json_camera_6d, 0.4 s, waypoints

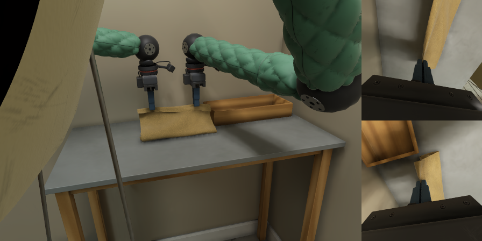R 59 -68 955, 5 93 37, 19 35 -92, 2. L -107 -52 926, 5 93 37, 19 35 -92, 2. Base. Camera 400, -5 -93 -37
{"right": {"position": [0.059, -0.068, 0.955], "rotation": [0.981, -0.114, 0.155, 0.186, 0.355, -0.916], "gripper": 0.002}, "left": {"position": [-0.107, -0.052, 0.926], "rotation": [0.981, -0.112, 0.157, 0.187, 0.352, -0.917], "gripper": 0.002}, "base": [0.000, 0.000, 0.000]}

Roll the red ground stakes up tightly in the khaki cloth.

{"right": {"position": [0.056, -0.037, 1.001], "rotation": [0.982, -0.112, 0.154, 0.185, 0.356, -0.916], "gripper": 0.000}, "left": {"position": [-0.110, -0.016, 0.971], "rotation": [0.982, -0.116, 0.150, 0.183, 0.362, -0.914], "gripper": 0.000}, "base": [0.000, 0.000, 0.001]}
